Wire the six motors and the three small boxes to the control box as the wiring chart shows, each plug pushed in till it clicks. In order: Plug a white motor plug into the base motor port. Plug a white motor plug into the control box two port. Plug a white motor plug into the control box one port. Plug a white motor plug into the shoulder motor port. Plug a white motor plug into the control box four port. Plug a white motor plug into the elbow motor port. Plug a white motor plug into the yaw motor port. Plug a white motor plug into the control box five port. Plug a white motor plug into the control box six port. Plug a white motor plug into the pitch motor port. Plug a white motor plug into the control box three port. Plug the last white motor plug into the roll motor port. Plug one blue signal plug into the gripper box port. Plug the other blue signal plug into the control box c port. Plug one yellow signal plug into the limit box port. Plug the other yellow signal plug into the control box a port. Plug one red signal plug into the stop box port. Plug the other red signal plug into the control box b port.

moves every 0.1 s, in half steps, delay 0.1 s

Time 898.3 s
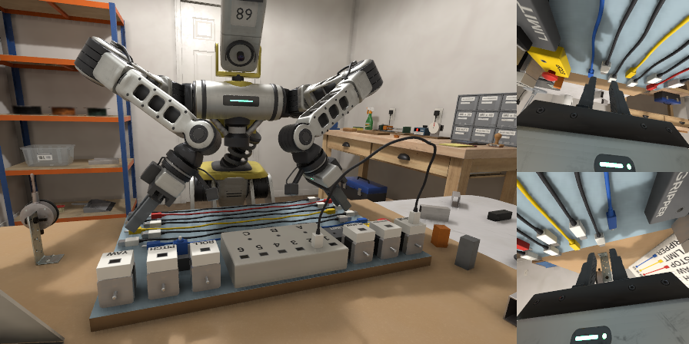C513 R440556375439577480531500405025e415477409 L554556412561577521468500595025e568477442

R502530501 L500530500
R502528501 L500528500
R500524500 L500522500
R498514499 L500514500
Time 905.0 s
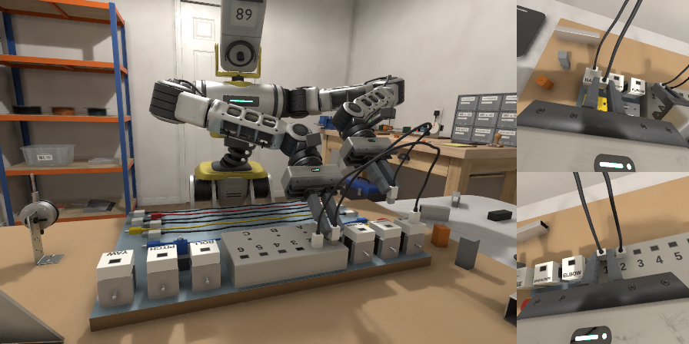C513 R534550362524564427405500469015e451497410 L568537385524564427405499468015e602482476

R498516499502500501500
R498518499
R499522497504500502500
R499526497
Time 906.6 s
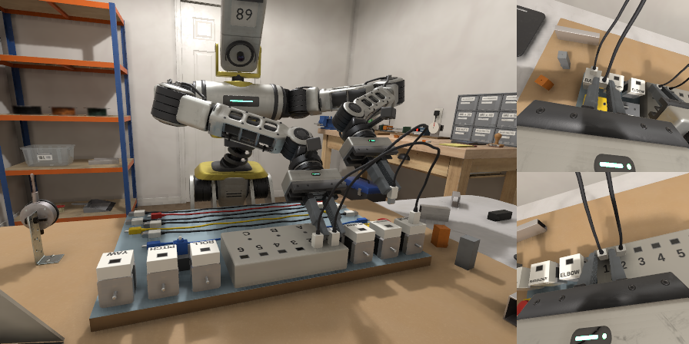C513 R534552363523564427405500470022e452498410 L568537384524564427405499468015e602482476

R484472537499498502500e481472493
R474462547502496505500 L498500499
R449458546505492512500 L491500495
R430460540510488516500 L480502487
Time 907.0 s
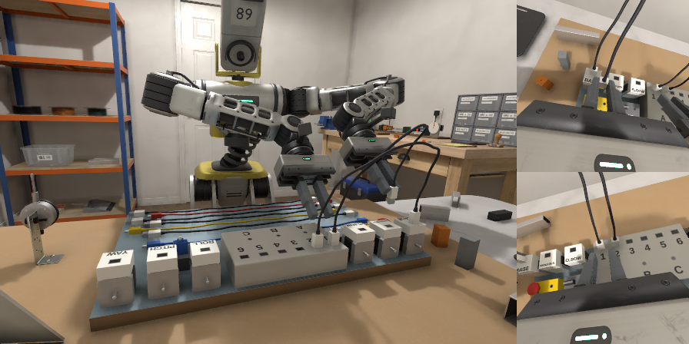C513 R529545371523565428405497468022e448493409 L568537384524564427405499468015e602482476

R417460530511484522500 L467502476
R412462522514482525500 L465504468
R409464519514480525500e417452505 L476510463
R410466517514480525500 L493516461
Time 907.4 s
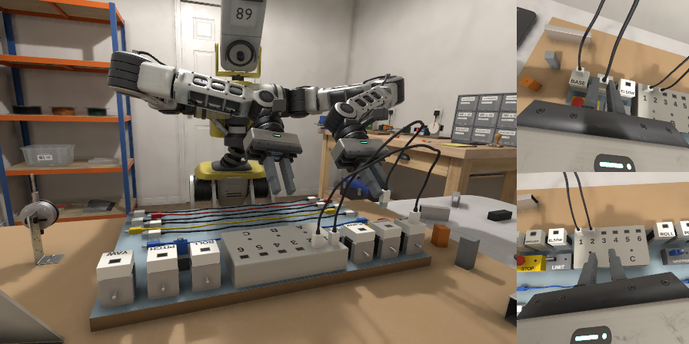C513 R511537377520574436412486455022e431483407 L561538379524564427405500468015e598483469

R419468517512482524500 L503516468e484500478
R430472514511486522500 L506512476e489500486
R445478510510490516500 L505506487
R462486508506492510500
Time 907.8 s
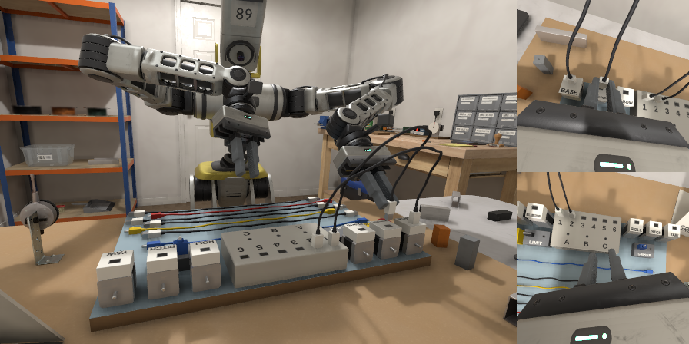C513 R494530380515582445421476443022e415475409 L562541372524564427405500468015e595483463

R480494503
hold
R500500500502500501500
hold
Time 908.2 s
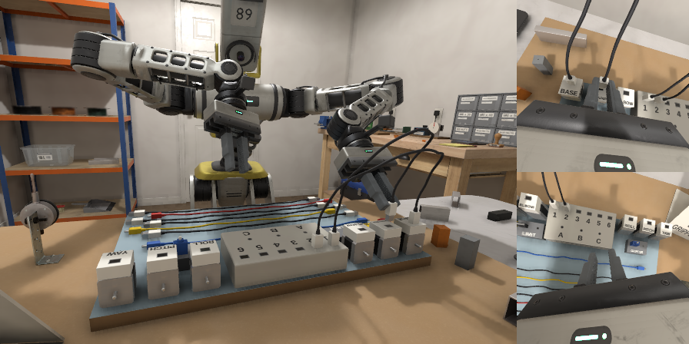C513 R490529381514583447423475441022e411474410 L562542372524564427405499468015e595484463

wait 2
L500500500501500498500
L500504500
L498508499
L498510499
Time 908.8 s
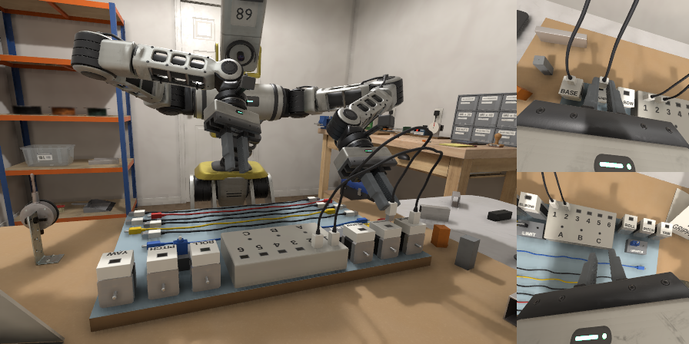C513 R490529381514584447423475441022e411474410 L562542372524564427405500468015e594484463

L501510498
L500512500
L500512500
L500512500502500501500
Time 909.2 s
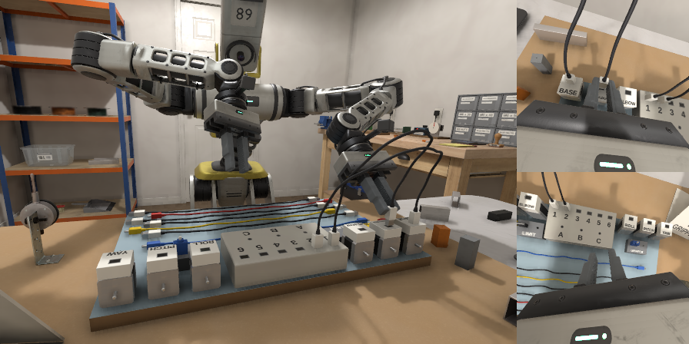C513 R490529381514584447423475441022e411474410 L562544372524564427405500468015e594485462

L500514500
L500516500
L500518500504500500500
L500518500
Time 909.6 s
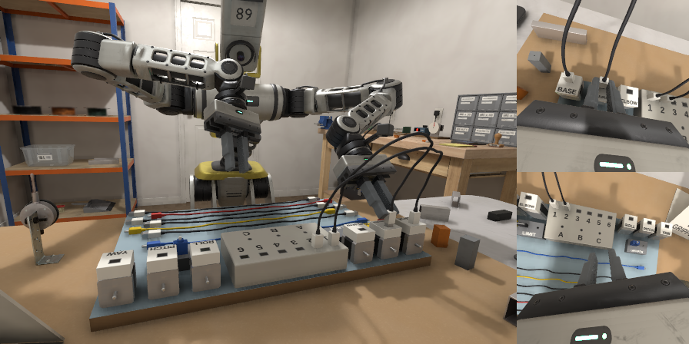C513 R490529381514584447423475441022e411474410 L562546372524564427405500468015e594486462

L500522500
L502526501
L502530501
hold
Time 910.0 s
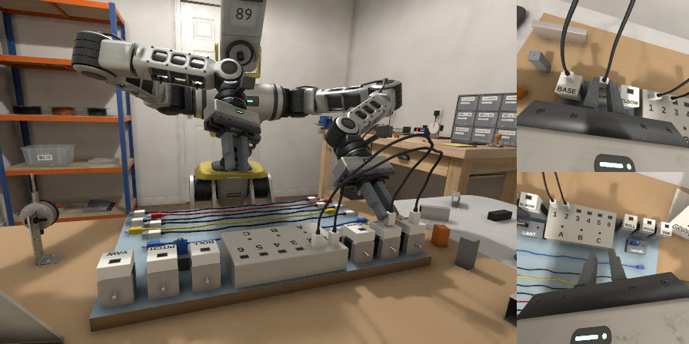C513 R490528381514584447423475441022e411474410 L562547372525564427405501468015e594487462

hold
hold
R502500496500500500503 L500508500502500501500
L500498500501500498510
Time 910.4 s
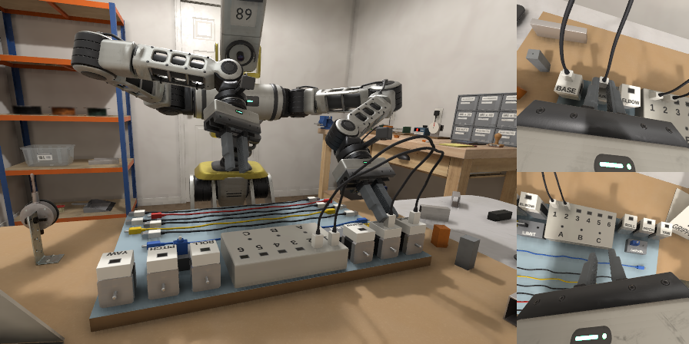C513 R490529381514584447423475441024e411474410 L562547372525564427405501468015e594487462

R501500498 L500496500501500498507
hold
hold
L499496502
